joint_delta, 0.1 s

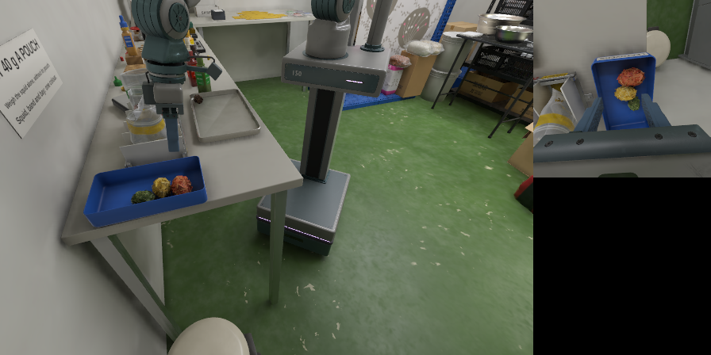R joints 22 52 13 76 -15 42 43, 699 -172 953, 18 -5 -98, 74 67 10, 59. Torso joints 602. Base. Camera 1029 191 1236, -69 -30 -66, -40 92 0

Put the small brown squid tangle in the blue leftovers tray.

R496432492639502442520500 B500500500
